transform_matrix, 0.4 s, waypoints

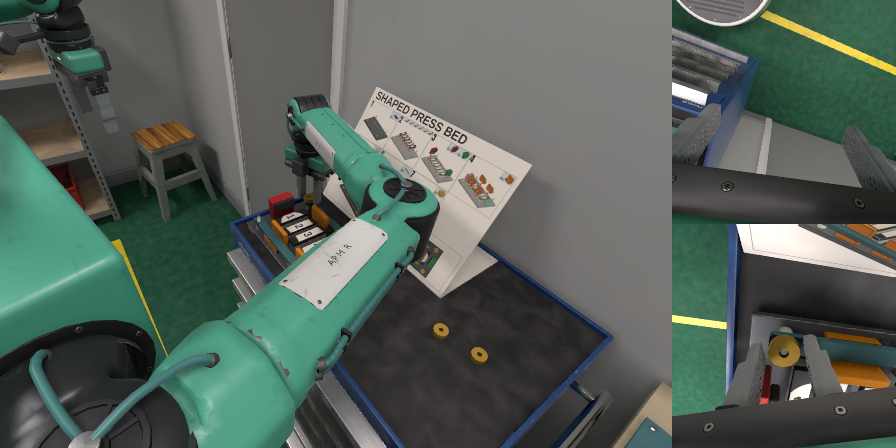R 622 152 55, -1 -1 -100, 14 -99 0, 35. L 297 380 275, 0 0 -100, 0 100 0, 110. Base. Camera 108 -388 593, 58 50 -64, 69 -73 5
right matrix: 0.990 0.138 -0.006 0.622 0.138 -0.990 -0.005 0.152 -0.007 0.004 -1.000 0.055; gripper: 0.035
left matrix: -1.000 -0.001 -0.002 0.297 -0.001 1.000 -0.001 0.380 0.002 -0.001 -1.000 0.275; gripper: 0.110
base: 0.000 0.000 0.000

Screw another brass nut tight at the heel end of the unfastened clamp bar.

right matrix: 0.507 0.862 -0.010 0.623 0.862 -0.507 -0.002 0.151 -0.007 -0.008 -1.000 0.054; gripper: 0.034
left matrix: -1.000 -0.001 -0.001 0.297 -0.001 1.000 -0.001 0.380 0.001 -0.001 -1.000 0.275
